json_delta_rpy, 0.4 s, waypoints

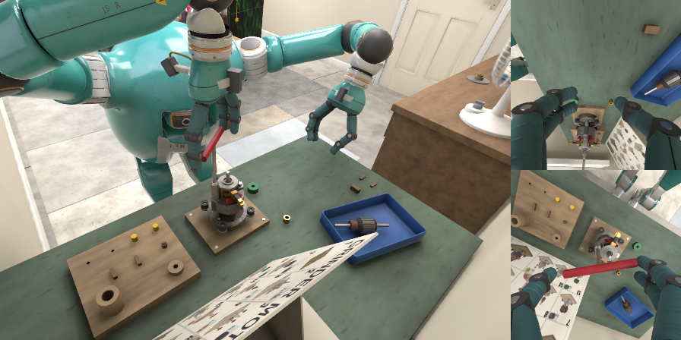R 484 -86 240, 1 0 -100, -60 80 0, 106, tips 0 -62 146, 12 61 147, -12 60 147. L 467 222 131, 5 -42 -91, 99 12 0, 49, tips 0 34 146, 12 -33 147, -12 -33 147. Base. Camera 854 -263 526, -62 45 -65, 54 84 7

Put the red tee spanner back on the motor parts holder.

{"right": {"position": {"x": -0.3, "y": 2.6, "z": 0.0}, "rotation": {"roll": -0.8, "pitch": -0.3, "yaw": 0.5}, "grip": 0.83, "thumb": {"thumb_x": 0.0, "thumb_y": 2.6, "thumb_z": 0.0}, "index": {"index_x": 0.0, "index_y": -1.9, "index_z": 0.0}, "middle": {"middle_x": 0.0, "middle_y": -1.3, "middle_z": 0.0}}, "left": {"position": {"x": 0.0, "y": 0.2, "z": 0.0}, "grip": 0.40, "thumb": {"thumb_x": 0.0, "thumb_y": 0.0, "thumb_z": 0.1}, "index": {"index_x": 0.0, "index_y": -0.9, "index_z": 0.0}, "middle": {"middle_x": 0.0, "middle_y": -0.2, "middle_z": 0.0}}, "base": {"forward": 0.1, "left": 0.0, "turn_left": 0.0}}
